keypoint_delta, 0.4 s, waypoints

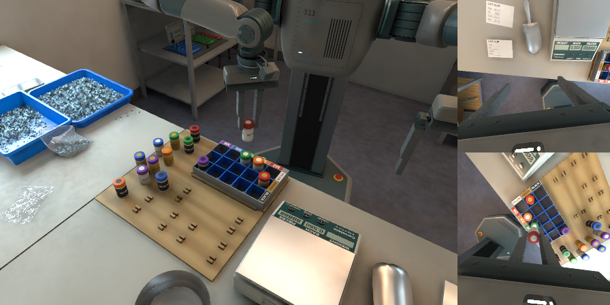R 53 508 689, 0 100 1, -98 0 -19, 30. L 420 452 434, 0 100 0, -93 0 36, 128. Base. Camera 689, 0 67 75, 100 0 0

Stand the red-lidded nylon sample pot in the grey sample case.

R569549448472500492530500504 L500500500 B500500500
